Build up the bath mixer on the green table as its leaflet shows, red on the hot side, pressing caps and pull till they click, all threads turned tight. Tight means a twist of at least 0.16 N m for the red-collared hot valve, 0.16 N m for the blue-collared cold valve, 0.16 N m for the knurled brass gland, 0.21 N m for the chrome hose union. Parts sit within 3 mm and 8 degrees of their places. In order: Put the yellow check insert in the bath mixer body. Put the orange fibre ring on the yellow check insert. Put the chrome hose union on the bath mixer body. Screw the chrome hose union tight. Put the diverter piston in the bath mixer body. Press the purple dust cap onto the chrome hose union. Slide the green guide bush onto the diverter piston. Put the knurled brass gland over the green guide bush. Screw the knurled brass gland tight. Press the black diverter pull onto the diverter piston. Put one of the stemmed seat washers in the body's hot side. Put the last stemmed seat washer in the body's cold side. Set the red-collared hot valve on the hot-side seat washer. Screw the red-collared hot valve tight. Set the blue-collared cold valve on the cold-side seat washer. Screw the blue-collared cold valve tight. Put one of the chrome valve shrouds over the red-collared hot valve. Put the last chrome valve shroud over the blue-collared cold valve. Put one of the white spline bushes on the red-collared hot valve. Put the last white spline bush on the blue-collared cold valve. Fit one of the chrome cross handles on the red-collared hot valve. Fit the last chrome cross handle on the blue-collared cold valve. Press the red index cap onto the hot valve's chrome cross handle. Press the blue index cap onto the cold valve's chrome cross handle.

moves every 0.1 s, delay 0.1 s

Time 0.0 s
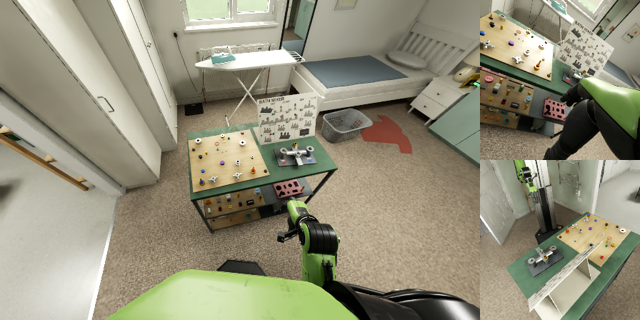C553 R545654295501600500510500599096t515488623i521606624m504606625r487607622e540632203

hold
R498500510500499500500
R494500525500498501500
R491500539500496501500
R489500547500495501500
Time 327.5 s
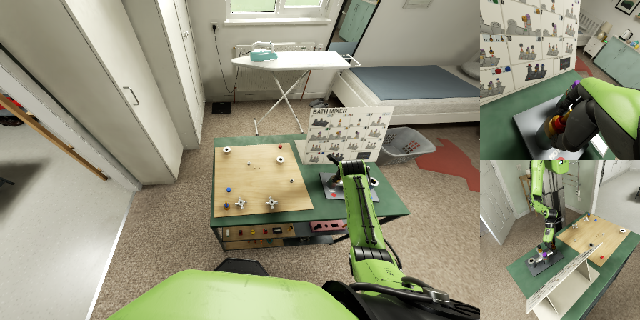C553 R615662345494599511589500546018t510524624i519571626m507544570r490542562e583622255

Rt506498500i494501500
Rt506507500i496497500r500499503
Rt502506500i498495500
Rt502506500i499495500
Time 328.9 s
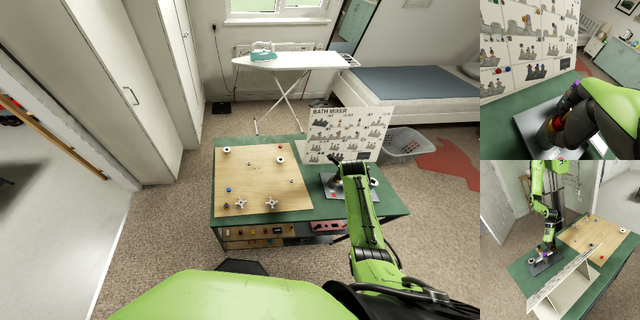C553 R615662345494599511589500546015t514527625i515569626m507544568r490540561e583622254

Rt499495500i501505500m500500505r500500505
Rt493497500i506504500m500501504
Rt487501500i513499500r500500503
Rt483507500i516493500m500501502
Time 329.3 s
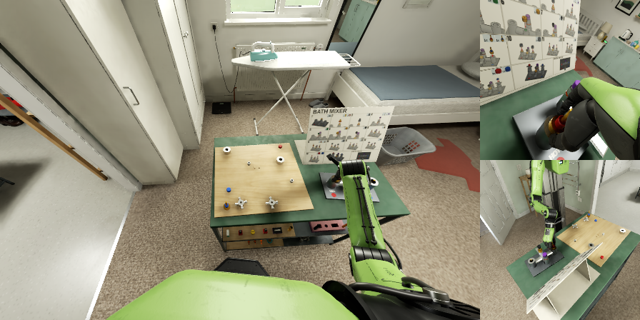C553 R615662345494599511589500546020t512523625i517573626m507544573r490540565e583622255

Rt487509499i512491500r500500502
Rt495510499i505491499m500500502
Rt504510500i498491499
Rt508510500i494491498r500500501
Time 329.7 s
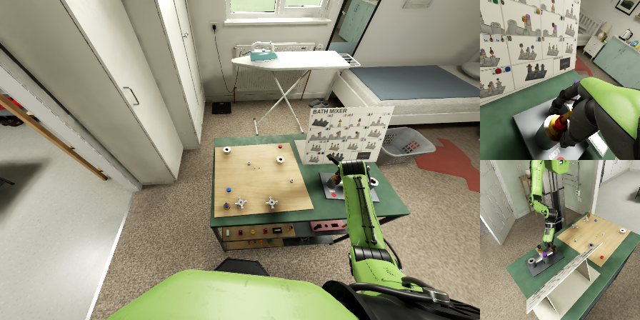C553 R615662345494599511589500546009t495531624i533564626m507545575r490540567e583622255

Rt509507501i495494499
R500501500t508504500i496496499
Rt509503500i496497499m500500501
Rt510503500i494498499r500500501
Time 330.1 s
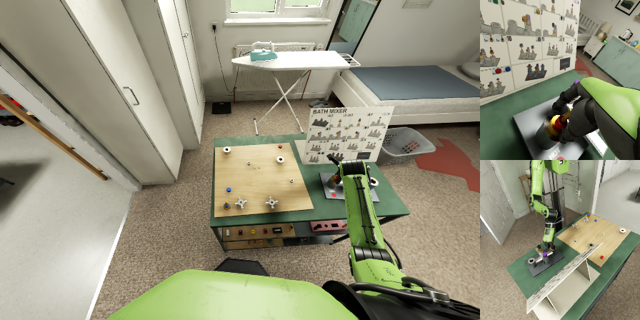C553 R615662345494599511589500546003t498534625i529560625m507545576r490540568e583622255

Rt512503499i493498498
Rt513503499i492497498
Rt513505498i492496498
Rt512506499i492495499
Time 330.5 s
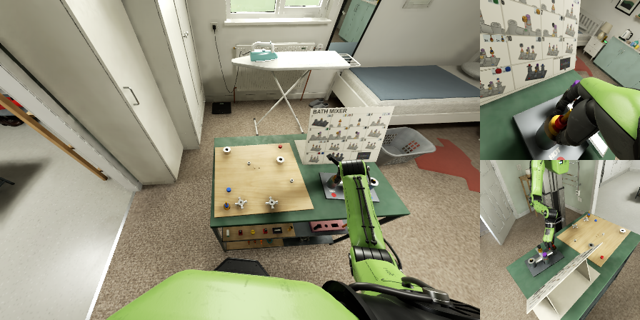C553 R615662345494599511589500546011t506529625i522566625m507545577r490540569e583622255

Rt511508498
Rt506499500i497503501
Rt504496499i499506500
Rt502495500i499507500
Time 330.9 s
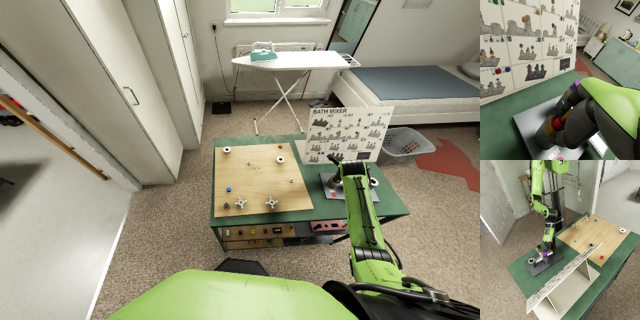C553 R615662345495599511589500546014t514527625i515567626m507545577r490540569e583622254

Rt497496500i503505500
Rt488500500i510500500
Rt482505500i516495500
Rt483509499i516491500
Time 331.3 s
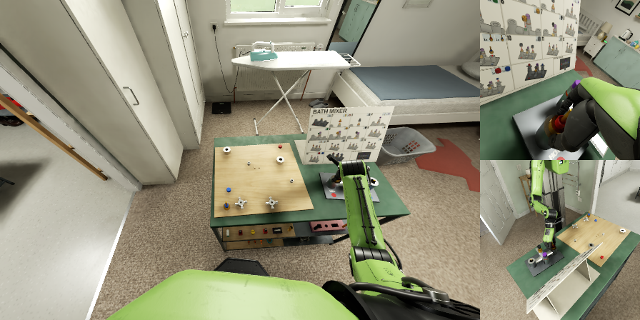C553 R615663344494599511589500546021t508523625i521573626m507545577r490540569e583622254

Rt491510499i509491500
Rt500511500i501491499
Rt506511500i495490498
Rt508511500i494491498
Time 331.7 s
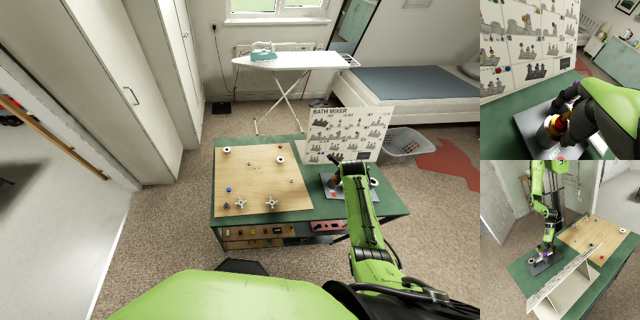C553 R615663345494599511589500546008t495531624i533563626m507545577r490540569e583622255

Rt508506501i495496499
Rt508503500
Rt510503500i495498499
Rt511503499i493498498
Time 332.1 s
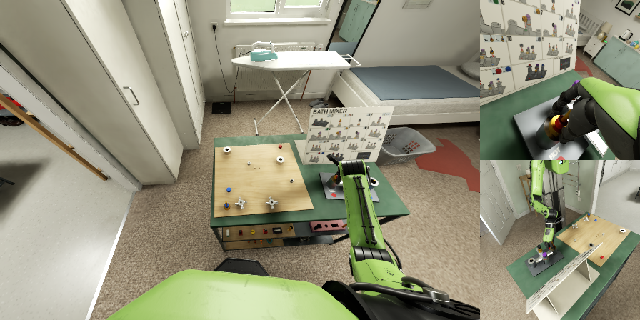C553 R615662345494599511589500546003t498534625i529561626m507545577r490540569e583622255

Rt512503499i492498498
Rt513504498i492497498
Rt513506498i493495498
Rt512507498i494495499
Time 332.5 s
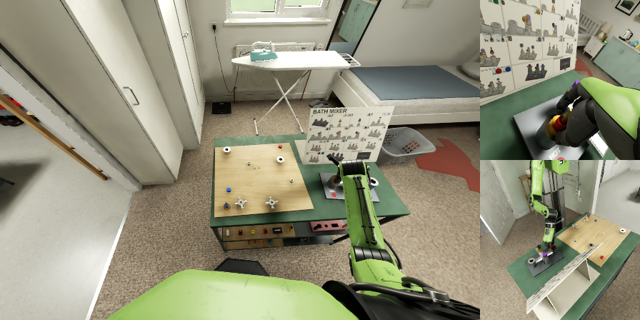C553 R615662345494599511589500546011t505529625i521566625m507545577r490540569e583622255

hold
Rt506498500i497504501
Rt504495500i498507500
Rt499495500i500506500
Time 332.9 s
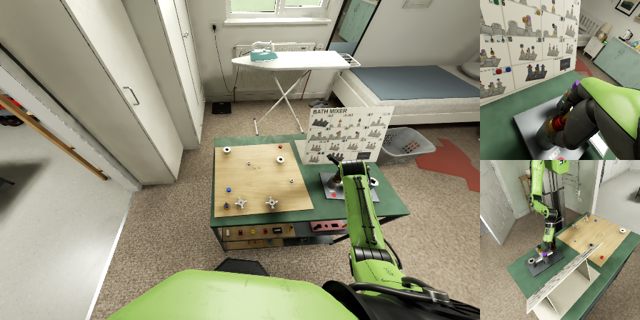C553 R615662345495599511589500546014t515527625i515568626m507545577r490540569e583622254

Rt492498500i507503500
Rt484503500i514497500
Rt481508500i517492500
Rt487510499i512491500
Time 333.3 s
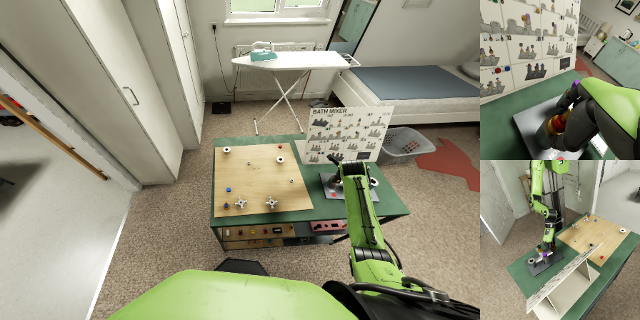C553 R615663344494599511589500546020t508523625i522572626m507545577r490540569e582622254

Rt496510499i504491499
Rt505510500i497491499
Rt508510500i494491498
Rt509507501i495495499
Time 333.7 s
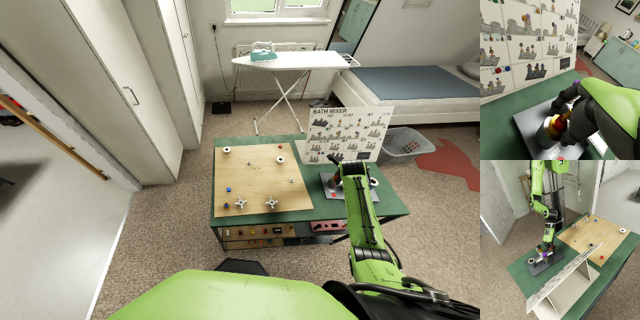C553 R615662345494599511589500546005t496532624i532561625m507545577r490540569e583622255

Rt507504501
Rt509503500i496497499
Rt510502499i494498498
Rt512502499i492498498
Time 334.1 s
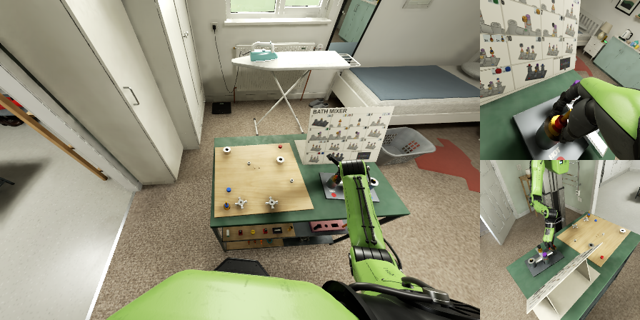C553 R615662345494599511589500546004t499534624i527562626m507545577r490540569e583622255

Rt515502499i492498498
Rt516503500i492497499
Rt515505499i493495499
Rt511507498
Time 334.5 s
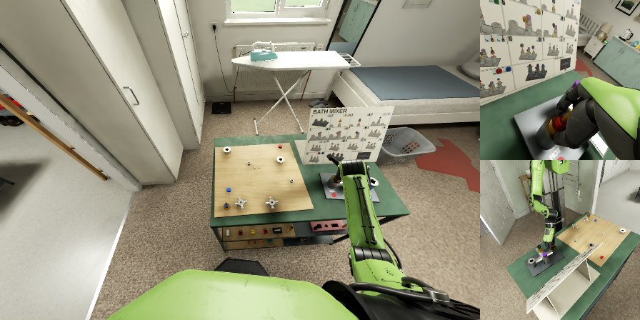C553 R615662345494599511589500546012t508529625i519566626m507545577r490540569e583622255

Rt507506499i498495499
Rt505501500i499501500
Rt502496500i499506500
Rt501495500i498507500
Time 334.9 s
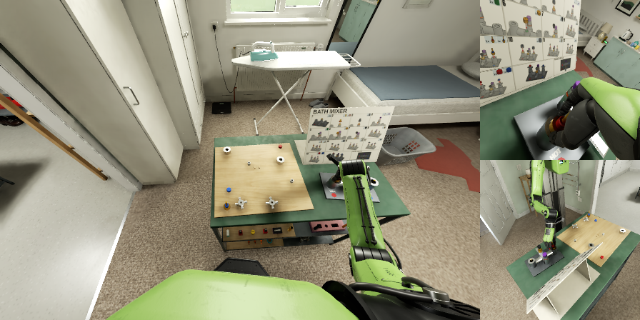C553 R615662345494599511589500546014t515527625i515568626m507545577r490540569e583622254

hold
Rt499498500i500503500
Rt499499500
Rt500499500
Ri500499500m500500499
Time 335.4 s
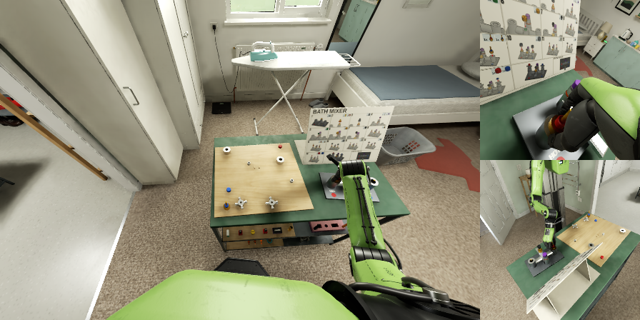C553 R615663344494599511589500546022t515523625i515574626m507545577r490540569e583622254

Rt500498500m500499498r500500498
Rr500500497
Rt500506500i500493500m499499498
Rt500506500
Rt500506500i500493500
Rt500505500i501495500
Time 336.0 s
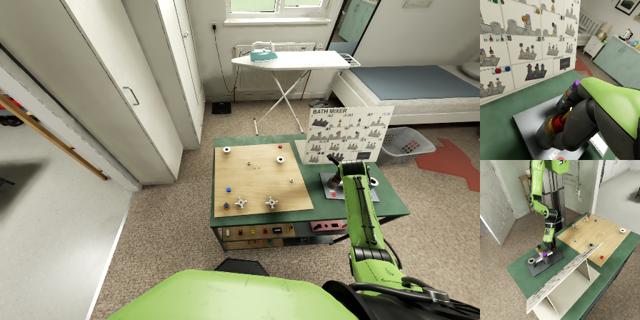C553 R615662345494599511589500546016t515525625i515569626m506544575r490540566e583622255

Rt500505498i501492498
Rt501511497i502486496m500500497r500500497
Rt501517495i503480494
Rt501518495i503480494m500500497r500500497
Rm500500497r500500497
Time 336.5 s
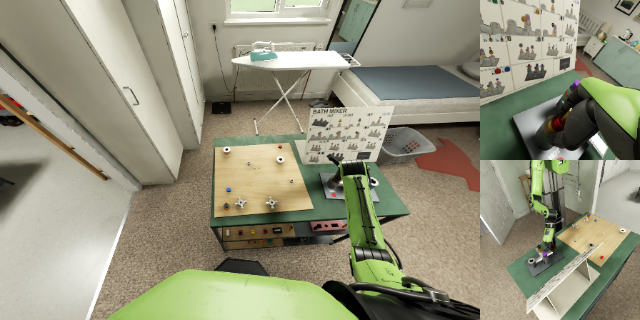C553 R615662345494599511589500546015t515526625i515568626m506544572r490540563e583622254

Rm500500497
Rt501513497i502485496m500500497r500500497
Rt500508498i501490497m500500497r500500497
Rm500500497
Rt501515496i502485496m500500501r500500501
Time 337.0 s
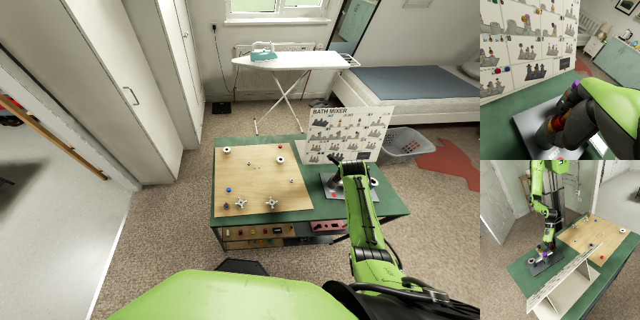C553 R615662344494599511589500546015t516526625i515568626m506544568r490540560e583622254

Rt500500499i501500500m500500504r500500503
Rt500495500i501504500m500500505r500500504
Rt495496500i505504500m500500504r500500504
Rt487499500i511501500
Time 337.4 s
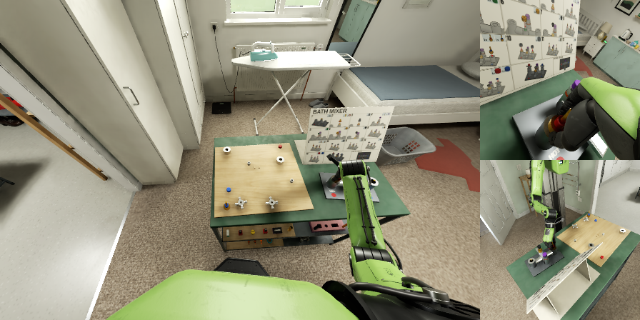C553 R615662344494599511589500546016t516525624i516570626m506543570r490540561e583622254

Rt483505500i516495500m500501502r500500502
Rt485508500i514492500m500501502r500500502
Rt495510500i506490499
Rt506515500i496487498m500500502
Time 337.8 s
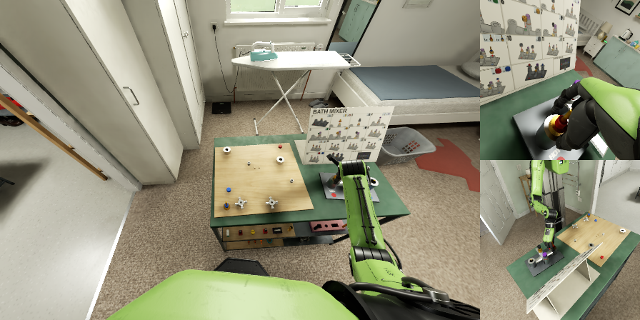C553 R615662345494599511589500546015t499526625i532568626m506544573r490540565e583622254

Rt513518499i490483496r500500501
Rt517513499
Ri494489496
Ri494489495
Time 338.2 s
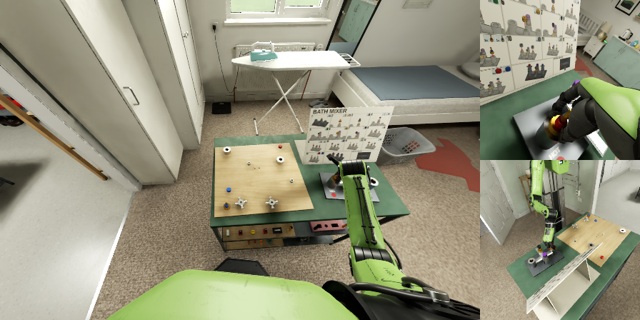C553 R615662345494599511589500546003t500534625i529560626m506544575r490540566e583622255

Rt516511497i493489495
Rt517512497i492489495m500500501r500500501
Rt518513496i492488495
Rt520514496i493488495
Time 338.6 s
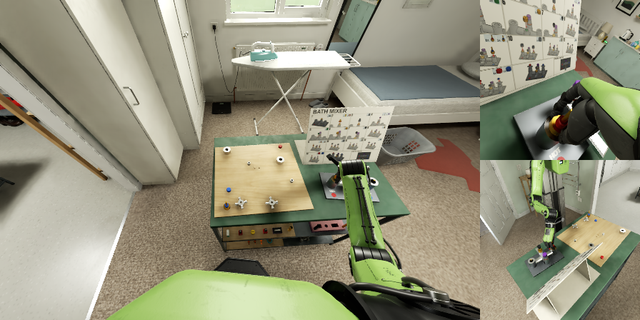C553 R615662345494599510589500546005t500533624i526561625m506544575r490540566e583622255

Rt519515495i494487495
R501501498500501500500i495486495
R502501498t508497500i494505500
Rt506495500i495507500
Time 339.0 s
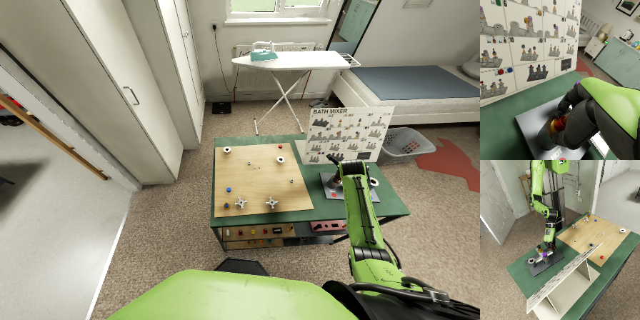C553 R614662345494599511589500546011t510528624i520564626m506544576r490540567e583622254

Rt504494500i496508500
Rt498495500i501505500
Rt491499500i509502500
Rt484504500i515497500
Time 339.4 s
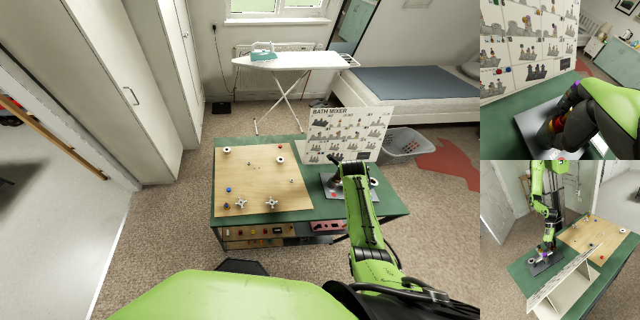C553 R615662345494599511589500546020t516523624i515571626m506544576r490540567e583622255

Rt483508500i516493500
Rt489510500i509491500
Rt501514500i500488499
Rt511517499i493484497
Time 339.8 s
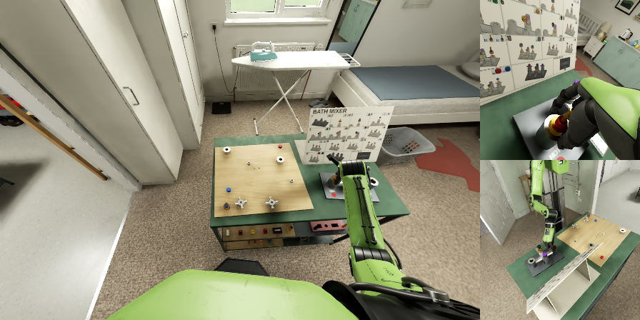C553 R615662345494599511589500546013t497527625i533566626m506544576r490540567e583622255

Rt515519498i491483495
Rt515511499i493489496
hold
Rt515510499i493489496
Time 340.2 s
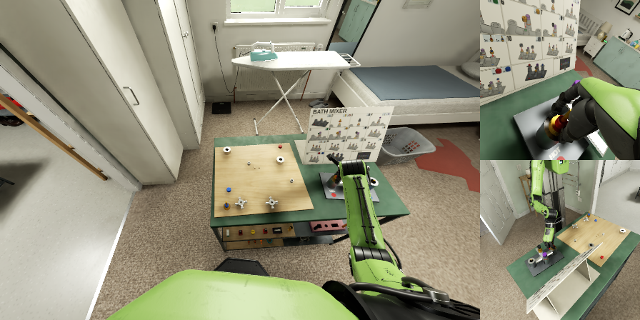C553 R615662345494599511589500546003t500534625i530559625m506544576r490540567e583622255

Rt516511498
hold
Rt517512497i494489495
Ri494489495
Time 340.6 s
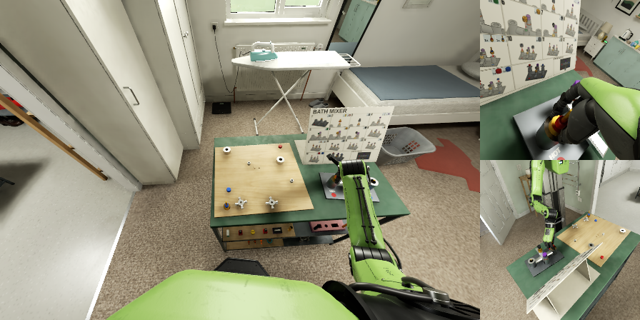C553 R615662345494599511589500546005t500532624i528560626m506544576r490540567e583622255

Ri494489495
hold
Rt510512497i496490496
Rt506502500i499501499
Rt502493501i501508501
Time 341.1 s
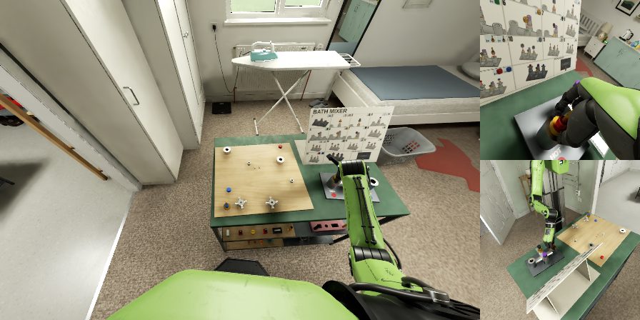C553 R614662345494599511589500546007t502531623i524562625m506544576r490540567e582622255

Rt503493501i501509501
Rt506493501i498508501
Rt508495500i494505500
Rt510497500i491503500
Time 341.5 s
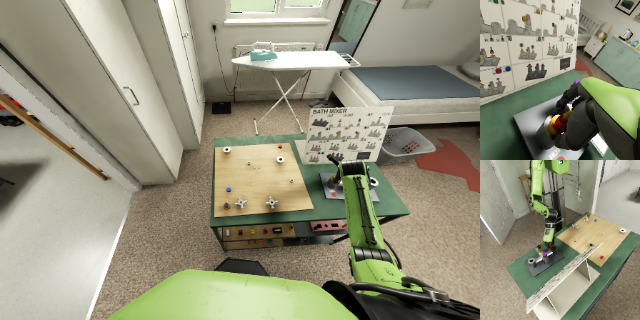C553 R615663345494599511589500546017t505525624i525571626m506544576r490540567e582622255

Rt499500500i501500500
R500499500t500499500i499500500m500500499
Rt503499500i497499499m500499498r500500499
Ri496500500
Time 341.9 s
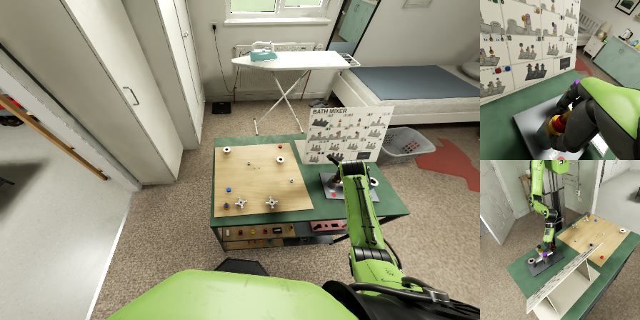C553 R615663345494599511589500546021t509522624i521573626m506544576r490540567e583622254

Rt504497500i496502500
hold
R500496500
R500486500500502500500
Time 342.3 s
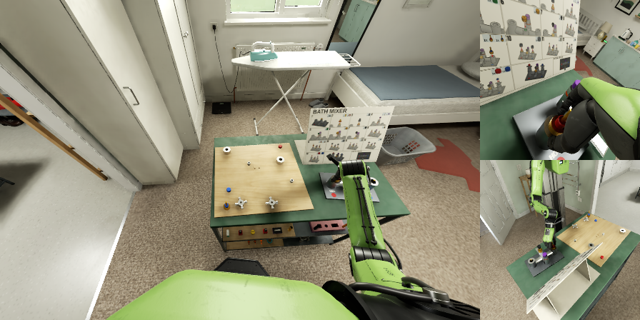C553 R615662345494599511589500545024t515520624i515574626m506543574r490540566e583622254

R500474500500504500500
R500465500500506500500
R499462500500506500500
R499466500500505500500
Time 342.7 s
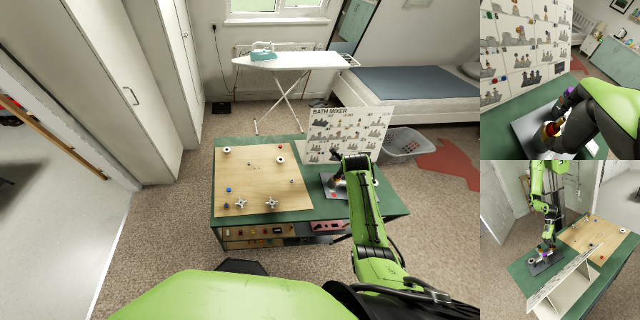C553 R615653344495599511591500541025t515519624i515574626m506543574r490540566e584620256

R500476500500503500500
R500488500
hold
hold
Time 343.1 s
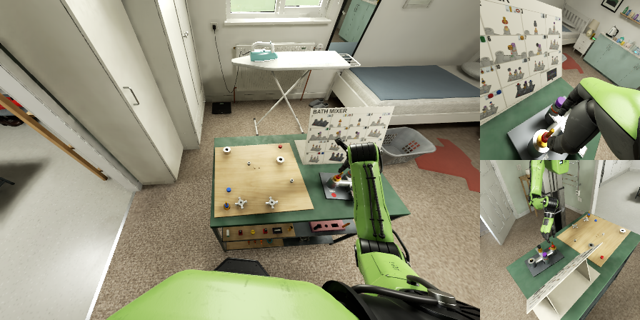C553 R615643345496599512593500536025t515519624i515574626m506543574r490540566e586618259

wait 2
B500500502
B500500509
B500500521
R499500501 B500500534
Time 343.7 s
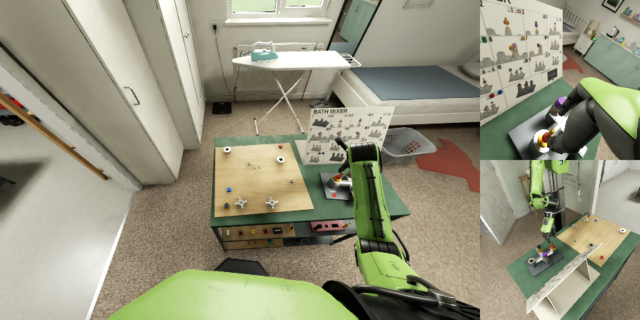C553 R615643345496599512593500536025t515519624i515574626m506543574r490540566e586618259

B500500546
B500500556
B500500565
R499500500 B500500572
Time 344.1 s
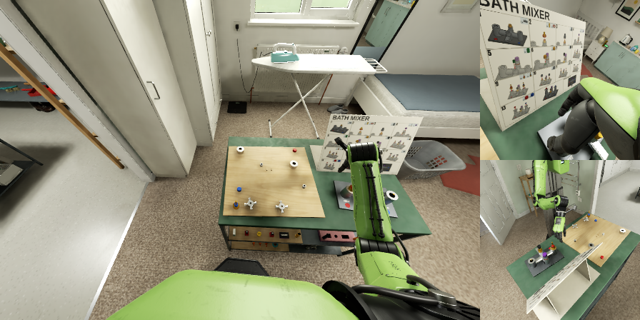C553 R614643345495599512593500537025t515519624i515574626m506543574r490540566e586618259

R499500501 B500500578
B500500581
B500500582
B500500581
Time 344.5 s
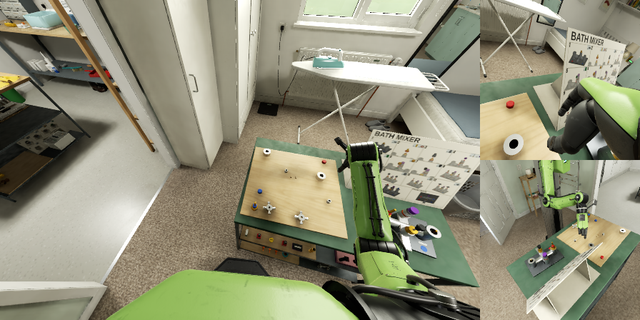C553 R614643345495599512593500537025t515519624i515574626m506543574r490540566e584618262

B500500578
B500500574
B500500567
B500500558
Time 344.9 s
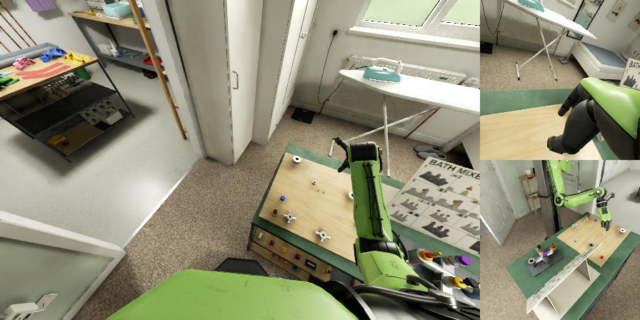C553 R614643345495599512593500537025t515519624i515574626m506543574r490540566e586618259

R500499499 B500500547
B500500536
R500500499 B500500524
B500500512
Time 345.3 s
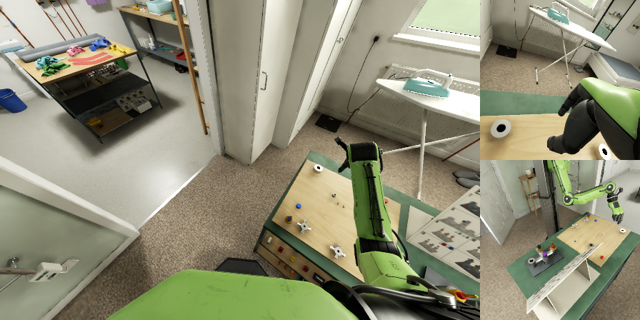C553 R614643345496599512593500537025t515519624i515574626m506543574r490540566e586618259

R501500499
hold
hold
hold
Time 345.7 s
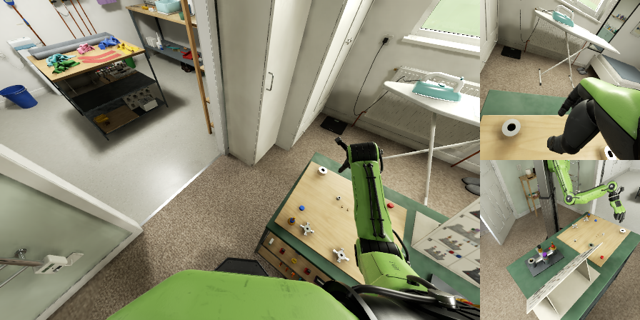C553 R615643345496599512593500536025t515519624i515574626m506543574r490540566e586618259

hold
R485503489500498500500t500499500i500501500
R470507477500495500500
R460510468500491500500
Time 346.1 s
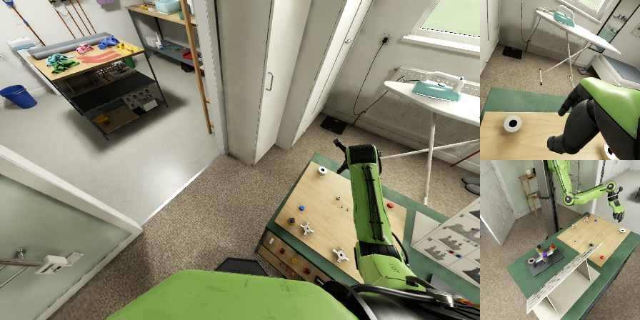C554 R611644342495599512592500538025t515519624i515575626m506543574r490540566e585619257

R456510466500488500500
R454511466499486500500
R453511466499484501500
R453511466499482501500
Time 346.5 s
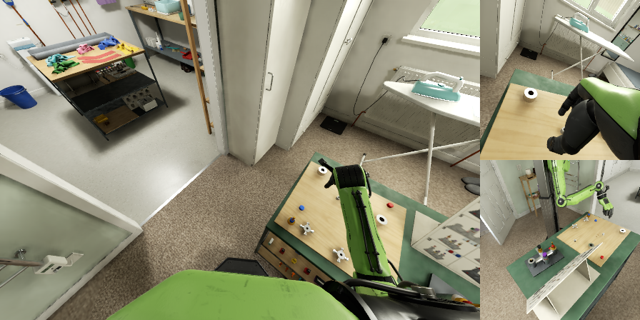C553 R593648328494599510584499554026t515518624i515575626m506543574r490540566e581625242

R453511466500481501500
R454511467500480501500
R455511468500480501500
R455511468500480501500
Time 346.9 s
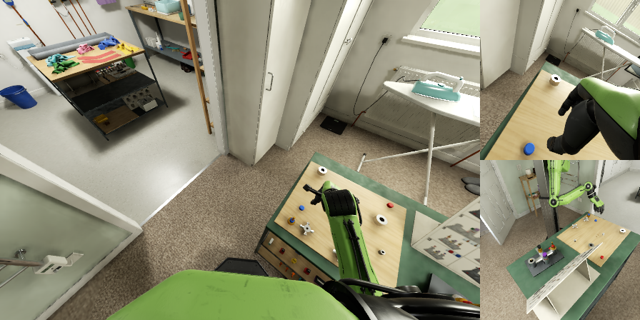C553 R575652314491599508567500574026t515518624i515575626m506543574r490540566e574630224

R456511468500480500500
R460509471500483500500
R466508476500486501500
R479505486500492501500
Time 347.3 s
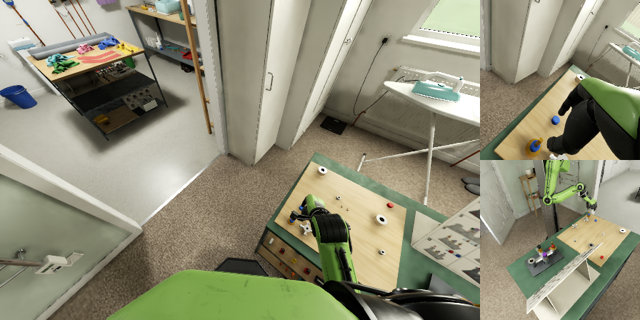C553 R558656302490599506545499589026t515518624i515575626m506543574r490540566e561631208

hold
hold
R499501501499500500500
R499500500
